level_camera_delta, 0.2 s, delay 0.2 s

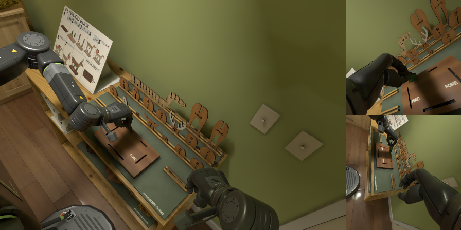R 137 547 190, -1 100 0, -20 0 98, 14, tips 15 32 125, 24 61 126, 6 61 125, -10 40 66, -21 39 59. L -94 696 516, 12 96 23, -65 26 -71, 2, tips 15 -37 125, 24 -54 126, 7 -55 126, -10 -42 57, -22 -41 52. Base. Camera 1703, 11 76 64, 99 -14 0

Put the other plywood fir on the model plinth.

R500500500500500500499t500500500i500500500m501500500r500500500l499500500 L558525462518499490498t502491498i499505498m499505498r499499500l500500501 B500500500
